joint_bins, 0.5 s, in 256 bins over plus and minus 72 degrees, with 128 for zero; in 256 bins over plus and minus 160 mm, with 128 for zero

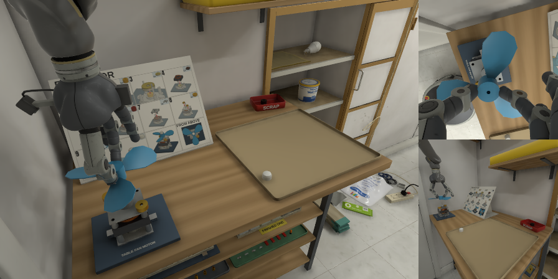R joints -41 56 9 70 -28 63 53, 543 491 197, 3 -1 -100, 95 -30 4, 32, tips 0 -28 176, 30 95 177, 0 27 178, -30 94 176. Torso joints 903. Base. Camera 117 463 488, 78 -32 -55, -41 -91 -5

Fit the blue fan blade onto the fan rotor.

127 130 128 126 128 129 128 28 128 128 128 128 128 128 128 128 128 128 128 128 128 128 128 128
